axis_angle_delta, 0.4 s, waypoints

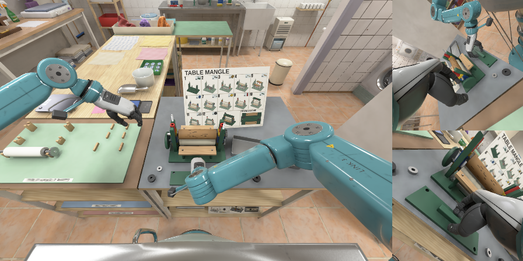R 351 -6 27, 1 -4 -100, 100 0 1, 30, tips 15 24 124, 21 69 125, 5 69 125. L 460 224 223, 17 0 -99, 0 100 0, 20, tips 15 -22 124, 16 -71 125, 6 -44 75. Base. Head 0 50. Camera 116 0 596, 64 0 -77, 0 -100 0

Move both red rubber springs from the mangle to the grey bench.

right position: 0.9 -0.6 7.9; rotation: -0.10 -0.06 0.99 10.4; gripper: 3.0; thumb: 0.0 0.0 0.0; index: 0.0 0.0 0.0; middle: 0.0 0.0 0.0
left position: 0.5 -1.7 1.5; gripper: 2.0; thumb: 0.0 -0.1 0.0; index: 0.0 0.0 0.0; middle: 0.0 0.0 0.0
base: 0.0 0.0 0.0
head: -0.1 0.0
